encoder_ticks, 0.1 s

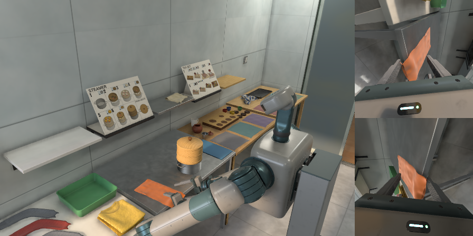R joints 29 32 -73 111 -19 -56 -9, 605 -52 23, 82 30 -48, -50 1 -86, 90. L joints 50 34 -102 111 -22 -62 15, 599 55 19, 82 -32 -48, 50 0 86, 90. Torso joints 794. Base. Camera -241 1033 1126, 57 -71 -40, -78 -63 1
2380,2416,1212,3309,1828,1415,1947,90,2617,2432,883,3312,1800,1338,2221,90,794,0,0,2048

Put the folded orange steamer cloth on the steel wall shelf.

2387,2423,1214,3334,1844,1396,1936,90,2635,2441,876,3343,1816,1319,2215,90,793,0,0,2048
